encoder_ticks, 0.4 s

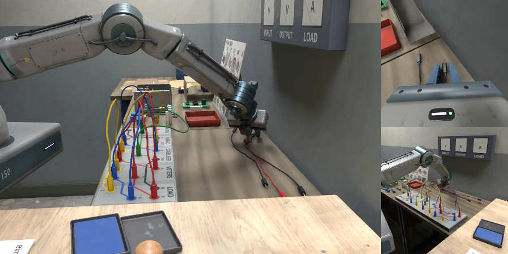R joints -9 69 19 62 48 35 80, 729 376 16, 19 74 -64, 97 -25 0, 23. Torso joints 538. Base. Camera 695 -800 354, -13 96 -26, 99 14 -1
1944,2829,2265,2750,2597,2451,2960,23,538,0,0,2048

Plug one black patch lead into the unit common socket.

1945,2832,2267,2751,2599,2447,2955,0,538,0,0,2048
